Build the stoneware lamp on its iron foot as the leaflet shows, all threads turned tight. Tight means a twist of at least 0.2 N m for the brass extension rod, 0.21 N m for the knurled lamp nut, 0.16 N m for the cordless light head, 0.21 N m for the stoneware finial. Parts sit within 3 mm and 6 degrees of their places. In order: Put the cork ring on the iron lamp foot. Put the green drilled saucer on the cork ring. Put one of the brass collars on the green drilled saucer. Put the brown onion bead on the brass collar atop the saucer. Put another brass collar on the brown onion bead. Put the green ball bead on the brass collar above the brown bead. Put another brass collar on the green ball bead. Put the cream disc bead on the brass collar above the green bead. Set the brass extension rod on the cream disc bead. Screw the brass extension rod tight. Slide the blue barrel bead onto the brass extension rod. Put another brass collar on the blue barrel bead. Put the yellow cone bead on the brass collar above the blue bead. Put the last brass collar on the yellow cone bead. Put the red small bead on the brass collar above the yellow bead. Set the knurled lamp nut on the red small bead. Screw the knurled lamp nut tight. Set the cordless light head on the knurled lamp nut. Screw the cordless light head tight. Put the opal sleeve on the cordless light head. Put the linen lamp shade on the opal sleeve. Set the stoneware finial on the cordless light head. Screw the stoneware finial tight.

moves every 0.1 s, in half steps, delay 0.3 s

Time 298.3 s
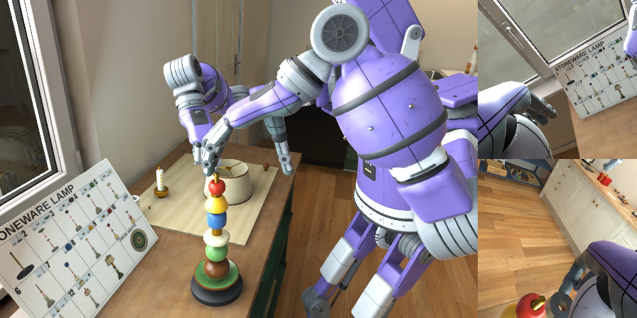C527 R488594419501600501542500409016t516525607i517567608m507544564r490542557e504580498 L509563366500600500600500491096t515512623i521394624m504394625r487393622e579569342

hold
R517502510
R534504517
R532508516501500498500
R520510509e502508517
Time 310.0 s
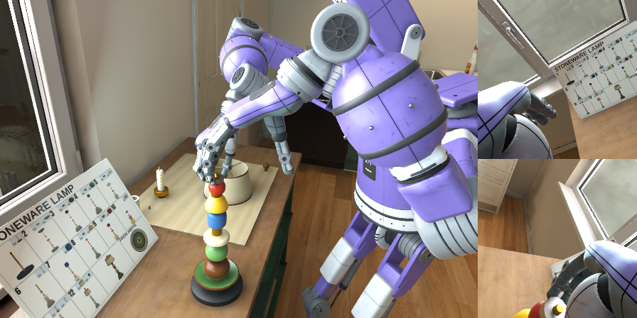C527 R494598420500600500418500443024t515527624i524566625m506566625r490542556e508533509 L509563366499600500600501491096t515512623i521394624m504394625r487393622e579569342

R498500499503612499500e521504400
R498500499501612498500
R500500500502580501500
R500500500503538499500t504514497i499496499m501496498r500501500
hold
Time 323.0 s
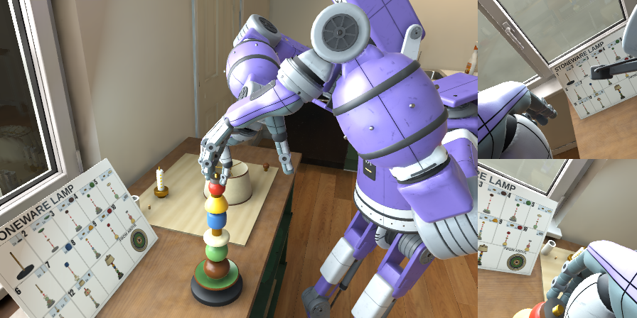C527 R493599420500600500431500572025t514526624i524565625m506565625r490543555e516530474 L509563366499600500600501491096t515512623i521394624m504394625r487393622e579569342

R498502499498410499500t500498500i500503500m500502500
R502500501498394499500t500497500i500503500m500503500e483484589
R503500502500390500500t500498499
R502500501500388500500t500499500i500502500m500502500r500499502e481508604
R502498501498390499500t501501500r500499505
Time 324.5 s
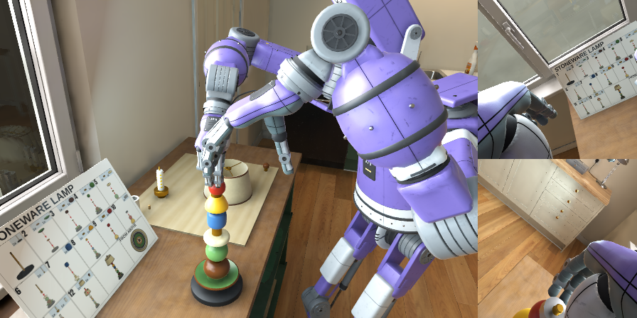C527 R494599420500600500488500401034t515522624i524571625m506571626r490540566e506542517 L509563366499600500600501491096t515512623i521394624m504394625r487393622e579569342

R501500498500394500500
R501500498502392501500
R500502500502388501500e513502374
R500500500502404501500
R501500498502446501500
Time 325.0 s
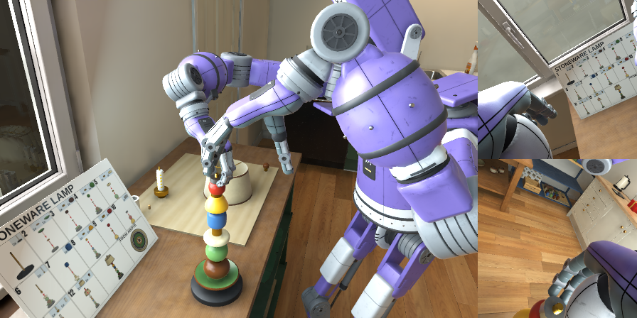C527 R493598421500600499571499430034t515522624i524571625m506571626r490540566e503556502 L509563366499600500600501491096t515512623i521394624m504394625r487393622e579569342

R500500500503482502500
hold
R499500502502500501500
Rt500504500i500497500m500495499
Rt500505500i500496500m500494499
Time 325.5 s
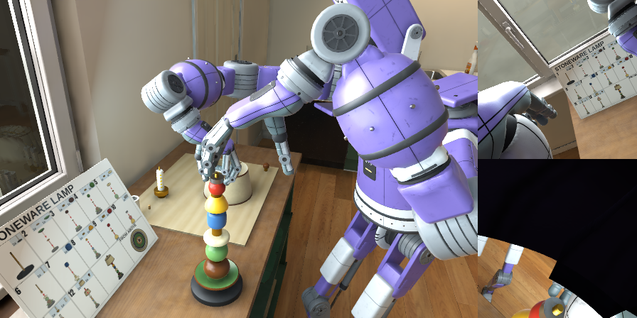C527 R494599420501600499599499489034t515522624i524571625m506571626r490540566e506556481 L509563366499600500600501491096t515512623i521394624m504394625r487393622e579569342

R500500500500502500500t500505500i500496500m500494500
R500500500500504500500t500501500i500496500m501500500
R499500502500506500500t500499500i500496501
R499500502500512500500i500498500m500501499
R500500500500526500500t500506499m499495499
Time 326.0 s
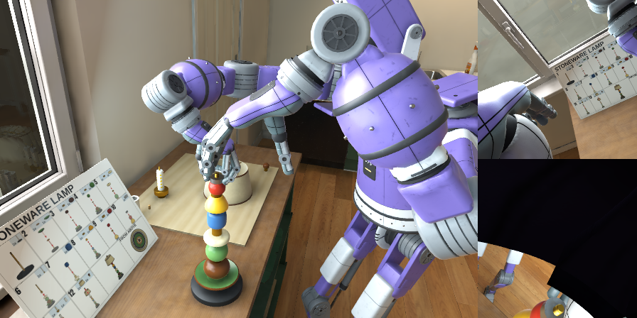C527 R494599420500600500599499489028t515525625i524568625m506568626r490540566e506556481 L509563366499600500600501491096t515512623i521394624m504394625r487393622e579569342

R498500499502562501500t501512497i499496498m499492498r500500497e486498570
R498500499500596500500
R499500502500610500500t501511497i499494498r500500497e491488619
R500500500498610499500t501512497m500493498r500500497
R500500500497606501500t502513497i498492498m500492497e510464593
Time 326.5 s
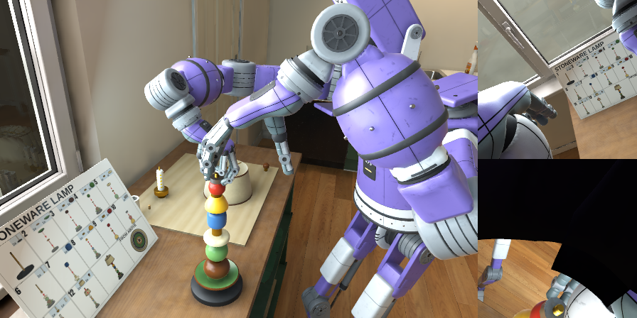C527 R493599420500600500593500464025t515526624i524566626m506567625r490540565e504556489 L509563366499600500600501491096t515512623i521394624m504394625r487393622e579569342

R500498500497602501500r500500497e517442569
R500500500498592499500r500501497e521430541
R500500500498582499500i499493498
R500500500500578500500m500493498r500501498
R500500500500578500500
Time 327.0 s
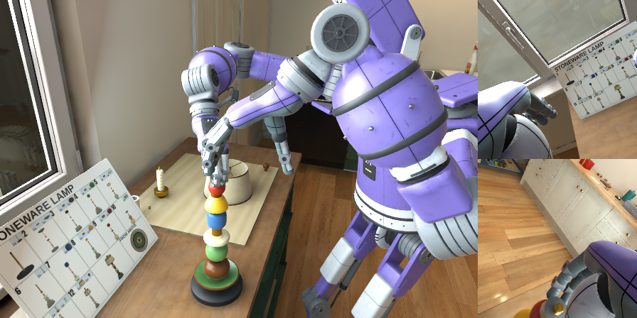C527 R494599420500600501518501402024t515527624i524566625m506566625r490540560e505548515 L509563366499600500600501491096t515512623i521394624m504394625r487393622e579570342

R500500500500574500500e509464480
R498500499500582500500r500501499e498490467
R498500499500598500500
R498500499500608500500
R499500497500610500500e513472402
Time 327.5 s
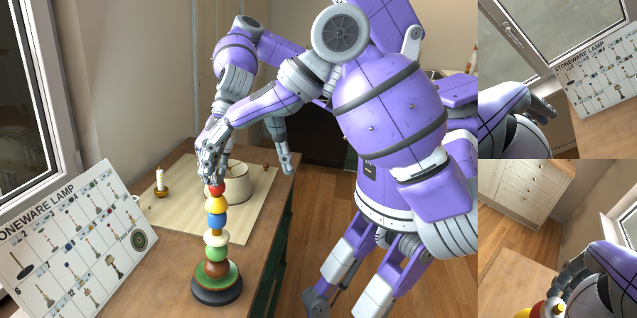C527 R494599420500600500447500415024t515527624i524566625m506566625r490541557e509532514 L509563366499600500600501491096t515512623i521394624m504394625r487393622e578570342

R498500499500610500500
R498500499502612501500e520490394
R498500499502610501500t501515496r500501499
R498500499502610501500e523512405
R498500499501590498500e523508426
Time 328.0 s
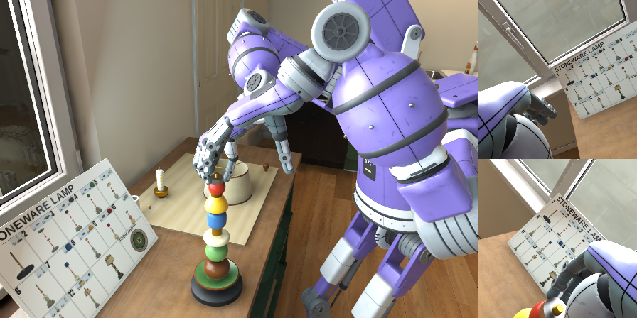C527 R493599420501600499400501498024t515526624i524565625m506565625r490542556e511528493 L509563366499600500600501491096t515512623i521394624m504394625r487393622e579569342

R500500500501546498500
hold
hold
hold
R498500499500498500500t502508498i499497499m500496498
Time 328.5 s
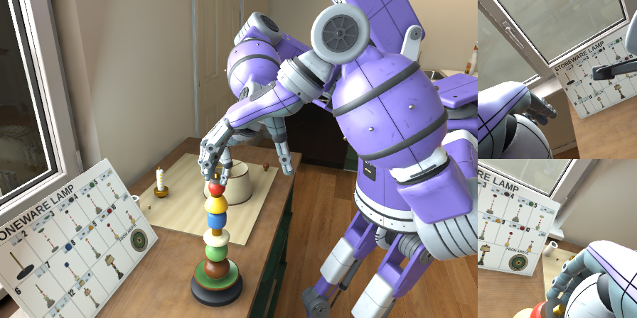C527 R493599420500600500431500572024t513526624i524565625m506566625r490543555e516529473 L509563366500600500600500491096t515512623i521394624m504394625r487393622e578570342

R498500499500496500500t500501500i500499500m500499500
R499500502500492500500t500499500i500501500m500501500
R500500500500482500500t500499500i500502500m500502500
R500500500500446500500t500499500i500503500m500503500
R500500500498410499500t500498500i500503500m500503500
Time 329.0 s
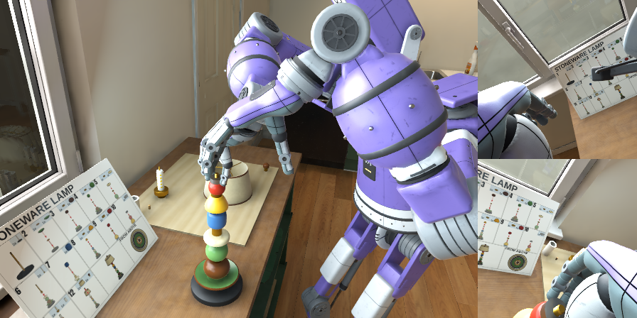C527 R493599420500600500430500571025t513525624i524565625m506566625r490543555e516529473 L509563366499600500600501491096t515512623i521394624m504394625r487393622e578570342

R502500501498394499500t500497500m500503500e483484589
R502500501500390500500
R502500501500388500500t501500500i500501500r500498504e481508604
R502500501498390499500i500502500r500497506
R502500501498394499500r500498508e487528593
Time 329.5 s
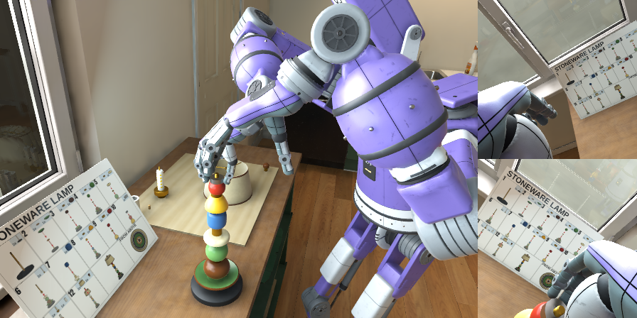C527 R493599420500600500402500519033t513522624i524569625m506570625r490543555e513526487 L509563366499600500600501491096t515512623i521394624m504394625r487393622e578570342

R500500500500400500500
R500500500498408499500r500500504
R497500501498416499500
R497500501498420499500
R500502500498420499500t501500500r500500501
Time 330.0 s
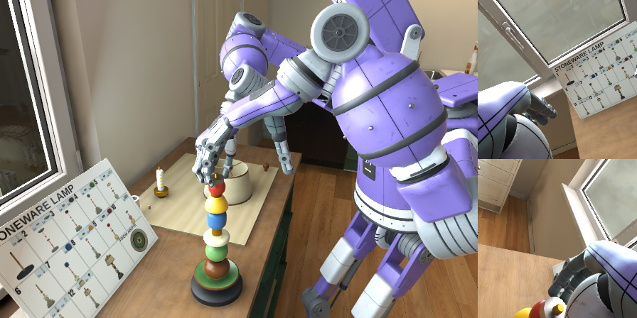C527 R494599420500600501432500426034t514522624i524571625m506571626r490541564e509531511 L509563366499600500600501491096t515512623i521394624m504394625r487393622e579569342

R499502502498420499500
R497500501500414500500
R498500499500404500500
R500502500500396500500e485542423
R500502500500390500500
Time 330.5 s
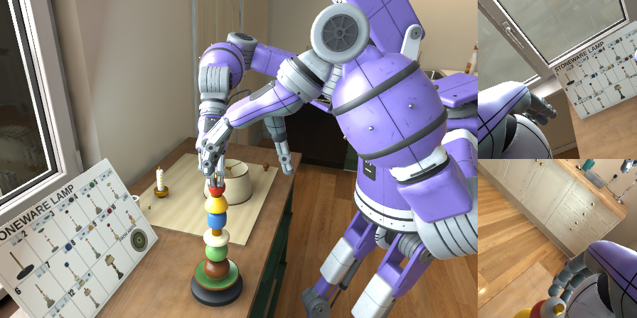C527 R494599421500600500503500400034t515522624i524571625m506571626r490540566e505546517 L509563366499600500600501491096t515512623i521394624m504394625r487393622e579569342

R501500498502388501500
R501502498502390501500e513502374
R500500500502402501500
R500498500502442501500
hold
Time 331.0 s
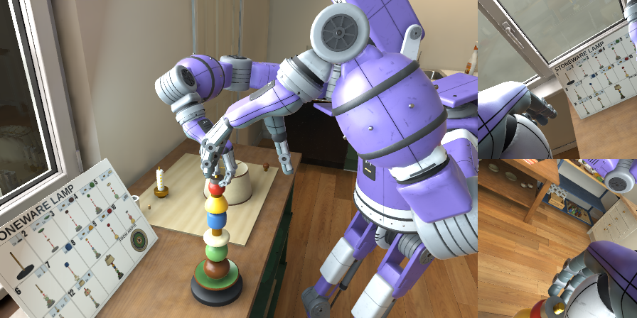C527 R493599421500600499584499446034t515522624i524571625m506571626r490540566e503557496 L509563366500600500600500491096t515512623i521394624m504394625r487393622e579569342

hold
hold
hold
Rt500502500m500499500
R500500500502502501500t500505500i500496501m500495500
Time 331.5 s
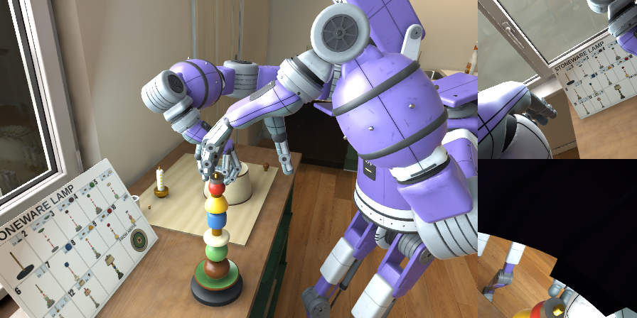C527 R493599421501600499599499489034t515522624i524571625m506571626r490540566e506556481 L509563366500600500600500491096t515512623i521394624m504394625r487393622e579569342

R500500500502504501500t500505500
R500500500500506500500t500505500i500495500m500495500
R500500500500510500500t499500500i500493500m500500499
R500500500500520500500t500501499i500498499m500498499
R500502500500554500500t501507498i499497499m500496498r500500499e486500563
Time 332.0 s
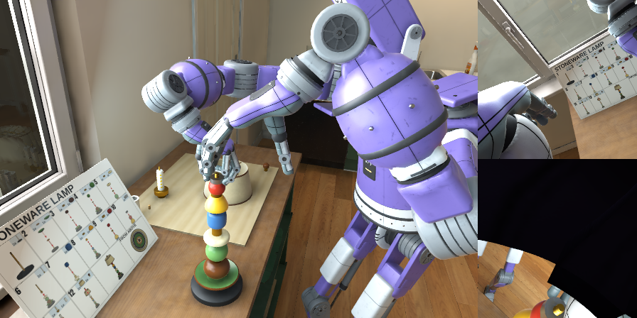C527 R493599420500600500599500487028t515525625i524568626m506568626r490540566e506556481 L509563366499600500600501491096t515512623i521394624m504394625r487393622e579569342

R499502502500592500500t502512497i499496498m500494498r500500497
R499500502498606499500t502513497i498494498m500494498e490490616
R500498500498610499500t502514497i499493498m500494498r500500497
R500498500498610499500t502514497i498492498m500493498r500500497
R500500500497604501500e515448575
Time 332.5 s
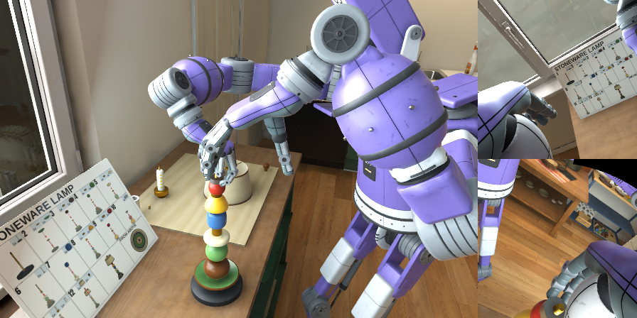C527 R494599420500600501586501449025t514526624i524566625m506567625r490541565e503556494 L509563366500600500600500491096t515512623i521394624m504394625r487393622e578570342

R501500498497596501500r500500497e522424551
R500498500498584499500
R500498500498576499500i499492498r500501497
R499500497500576500500
R500500500500574500500e513456477
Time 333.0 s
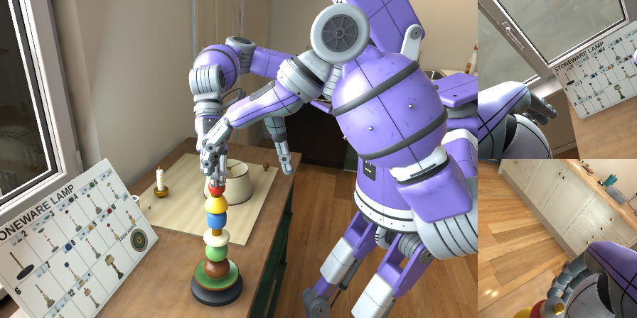C527 R494599420500600500504500400024t515527624i524566625m506566625r490541560e506544516 L509563366499600500600501491096t515512623i521394624m504394625r487393622e579569342

R500500500500578500500t503515496r500501498e499488472
R498500499500590500500
R498500499500602500500
R499500497499608502500e511472406
R499500497500610500500
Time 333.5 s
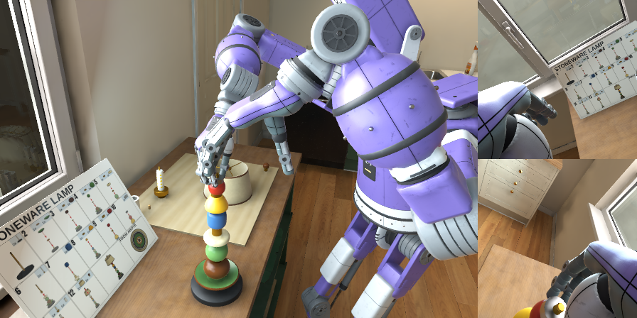C527 R494599420500600501437501422024t515527624i524566625m506566625r490542557e509532513 L509563366500600500600500491096t515512623i521394624m504394625r487393622e578570342

R497500498500610500500e517490395
R497500498502612501500
R498500499503610499500e520512406
R498500499501602498500e522512419
R498500499500562500500
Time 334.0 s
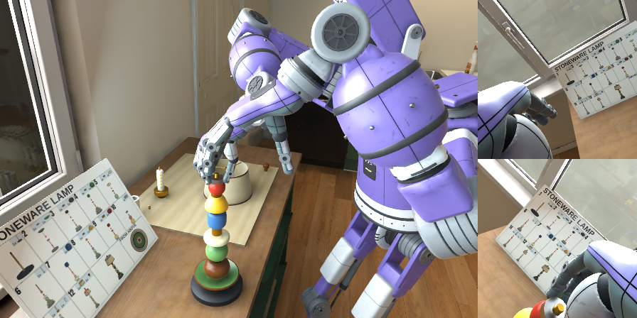C527 R493599420500600499401501511024t515526624i524565625m506565625r490542556e512527490 L509563366500600500600500491096t515512623i521394624m504394625r487393622e579569342

R500500500502522501500
hold
R498500499
Rt503512497i499495499m500495498r500501500
Rt501504500i500499500m500498500r500501500
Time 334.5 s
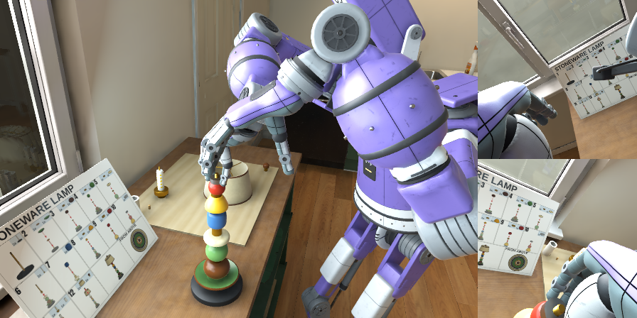C527 R493599420499600500431500572024t514526624i524565625m506566625r490542556e516529473 L509563366499600500600501491096t515512623i521394624m504394625r487393622e579569342

R498500499499496497500t500499500i500501500m500501500r500499500
R498500499499492497500t500499500i500501500r500499500
R500500500499482497500t500499500i500502500m500502500
R500500500500446500500t501499500i500503500m500503500e493482537
R500500500500408500500t500497500i500504500m500504500
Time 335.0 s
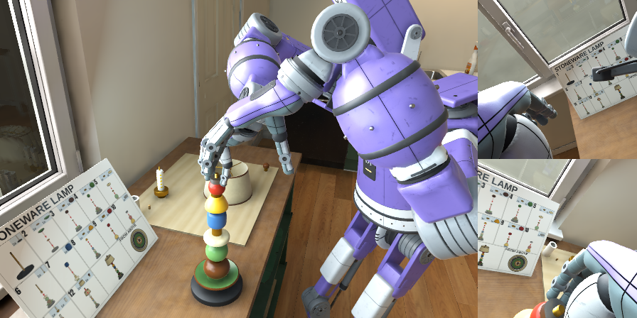C527 R493599420500600500429500571027t514524625i524566625m506567625r490542556e516529473 L509563366499600500600501491096t515512623i521394624m504394625r487393622e579569342

R502500501500392500500m500502500e484482587
R503502502498392499500t500498499i500501500
R502500501500388500500t500500499i500501500r500499504e482506602
R502500501500390500500t501501500m500501500r500499505
R502500501499392497500r500499505e486528595
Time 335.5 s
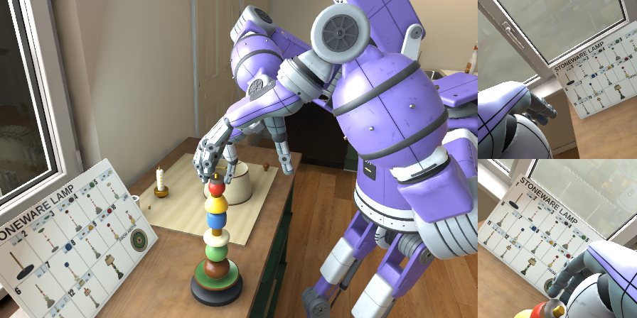C527 R493599420500600500400500509034t514521625i524570625m506570625r490542556e514526486 L509563366499600500600501491096t515512623i521394624m504394625r487393622e579569342

R502500501499396497500r500499506
R499500502498406499500r500499505
R497500501497418501500m501500500
R498500499498422499500
R498500499499422497500r500500501
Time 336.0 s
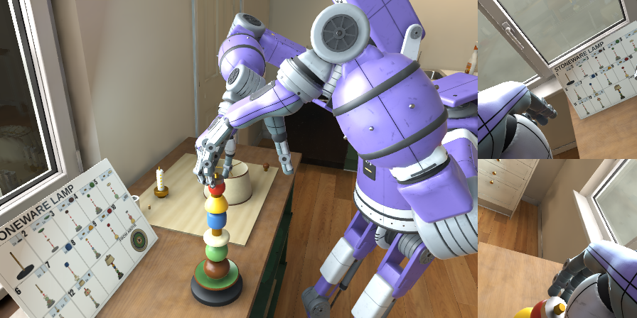C527 R494599420500600501439501421035t515522624i524571625m506571625r490540563e509531511 L509563366499600500600501491096t515512623i521394624m504394625r487393622e579569342

R497500501498422499500
R499502502500416500500
R500502500500406500500
R500500500500398500500
R500500500500392500500e491528406
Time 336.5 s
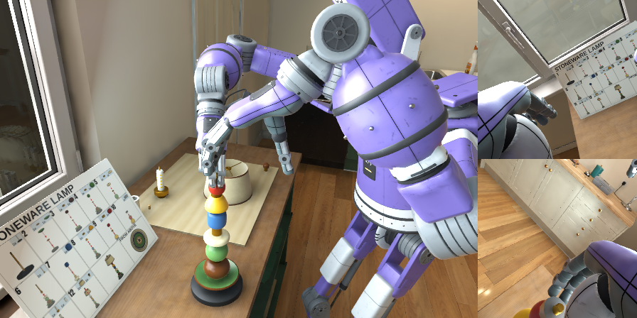C527 R493599421500600500510500400034t515522624i524571625m507571625r490540566e505545517 L509563366499600500600501491096t515512623i521394624m504394625r487393622e579569342

R498502499500390500500
R500502500502386501500
R501500498502398501500e521496384
R501500498502442501500
R500498500503482502500
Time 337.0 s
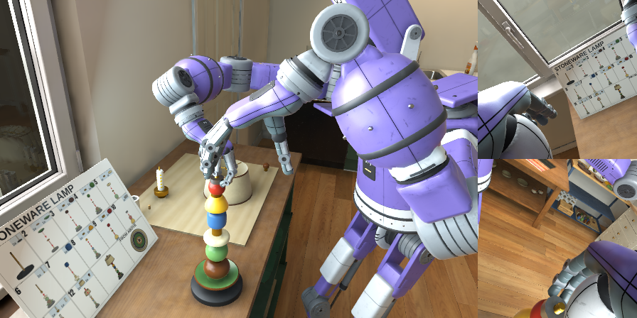C527 R493599421500600499589499454034t515522624i524571625m507571625r490540566e503557497 L509563366500600500600500491096t515512623i521394624m504394625r487393622e579570342

hold
hold
hold
hold
hold
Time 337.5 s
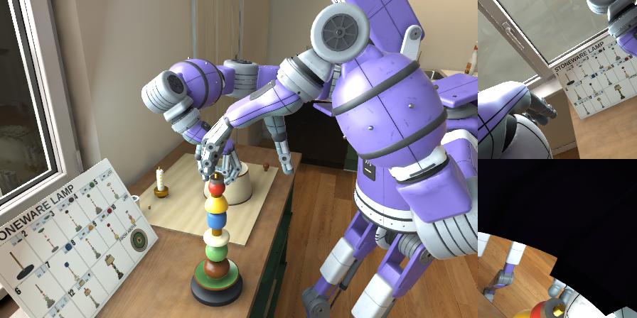C527 R494599421501600499599499489034t515522624i524571625m507571625r490540566e506556481 L509563366499600500600501491096t515512623i521394624m504394625r487393622e578570342

hold
R498500499t500504500i500496500m500496500
R498500499500502500500t500505500i500495500m500495500
Rt500505500i500495500m500495500
R499500502500504500500t500505500m499500500
R499500502500510500500t500503499m500498499
R500500500500522500500t501508498i499496499m500495498r500500498
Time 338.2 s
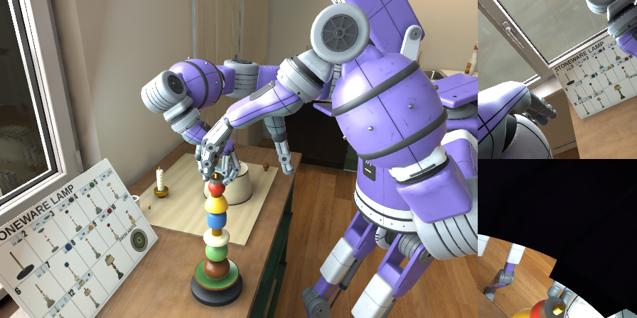C527 R493599420500600500599500488029t515525624i524568626m507569626r490540566e506556481 L509563366499600500600501491096t515512623i521394624m504394625r487393622e578570342

R500502500500556500500t502512497i499493498m500492497r500500497
R500502500500590500500t502509498i499495498m500494498r500500497e486496604
R500500500500606500500t501509498i499494499r500500497
R500500500498608499500t502511497i498494498r500500497
R500500500497610501500t502513497i498493498m499494498r500500497e508468601
